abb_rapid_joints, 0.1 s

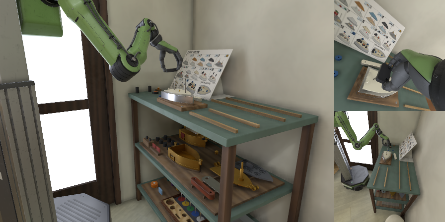R joints 12 31 122 -104 45, 481 -362 975, 5 -10 -99, 72 -68 11, 50, tips 15 15 124, 21 85 126, 4 75 124, -12 76 122. Torso joints 736. Base. Camera -476 -890 1050, 84 48 -26, 50 -87 -1
MoveAbsJ [11.5,31.4,122.2,-103.7,44.9], vmax, fine, tool0;
g_MoveTo 49.9;
Set_thumb [15.3,15.1,124.4];
Set_index [21.3,84.5,125.5];
Set_middle [3.9,75.5,124.2];
Set_ring [-12.0,75.8,121.8];
Set_torso [736.4];
Set_base [0.0,0.0,0.0];

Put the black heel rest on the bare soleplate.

MoveAbsJ [14.9,27.6,117.2,-100.4,37.8], vmax, fine, tool0;
g_MoveTo 35.0;
Set_thumb [17.4,30.9,122.2];
Set_index [20.4,70.0,124.5];
Set_middle [3.8,75.4,124.2];
Set_ring [-12.1,76.4,121.8];
